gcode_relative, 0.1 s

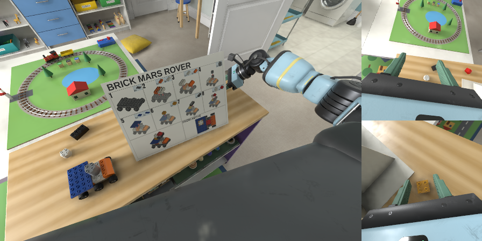R 645 -362 48, 31 57 -76, 87 -49 -1, 53. L 515 415 262, 73 13 -67, 18 -98 1, 74. Base. Camera 180 -22 545, 54 -17 -82, -30 -95 0

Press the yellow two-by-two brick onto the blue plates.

G4 P0
